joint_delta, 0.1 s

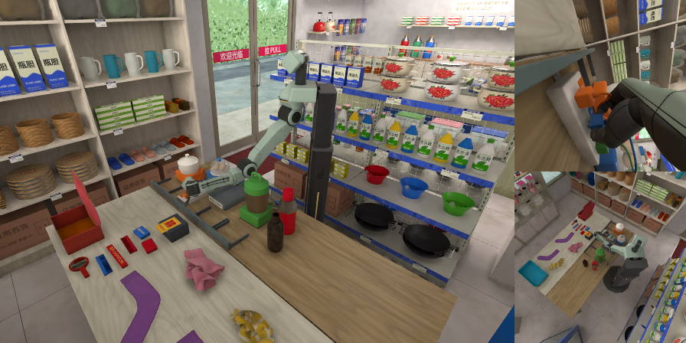R joints -38 43 48 -66 -104 51, 661 189 62, -17 -68 -72, 82 -50 28, 16, tips 17 30 149, 22 76 150, 8 54 75, -13 51 67. Torso joints 577. Base. Camera 72 1627 1043, 11 -86 -49, -99 -12 -1

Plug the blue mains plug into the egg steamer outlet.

R501503477506509515485t505529491i504473490m500500500r500500500 B500500500
